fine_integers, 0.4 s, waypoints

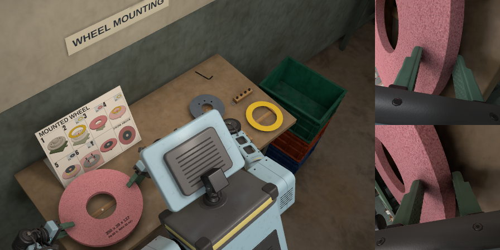R 507 76 44, -1 77 -63, -1 -63 -77, 38. L 505 395 44, -1 -78 -62, -2 62 -78, 39. Base. Camera -250 550 1733, 41 -42 -81, -65 -76 6
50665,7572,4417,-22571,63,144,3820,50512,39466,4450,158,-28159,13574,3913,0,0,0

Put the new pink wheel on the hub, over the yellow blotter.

50605,4911,11354,-22735,-99,-2,2891,50433,35661,11298,64,-28451,13276,2919,13,1,-1
